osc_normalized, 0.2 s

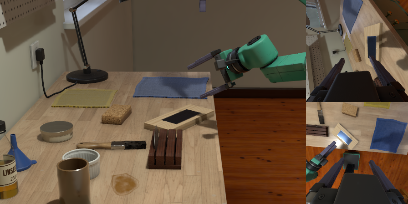R 524 -99 338, 0 0 -100, 0 -100 0, 80. L 536 50 144, 69 -52 -50, -40 30 -86, 80. Camera 554 1473 546, 8 -95 -31, -100 -7 -2

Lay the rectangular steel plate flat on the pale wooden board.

done
